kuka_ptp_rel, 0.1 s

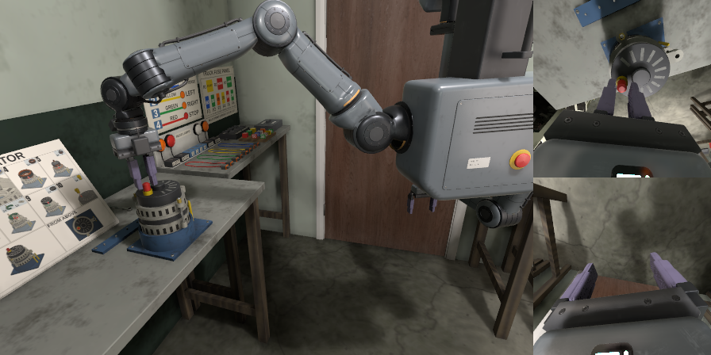R joints 8 -1 -6 91 2 -99 4, 480 -203 585, 0 0 -100, 0 100 0, 94. L joints -4 142 -107 76 34 64 -37, -18 808 1029, 0 0 -100, 59 -81 0, 25. Torso joints 255. Base. Camera -686 533 1288, 92 -2 -38, -5 -100 -7

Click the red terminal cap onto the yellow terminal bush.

L: PTP_REL {A1 0.11, A2 2.01, A3 -0.54, A4 1.18, A5 0.47, A6 0.91, A7 -0.18}
L: GRIP(59.8)
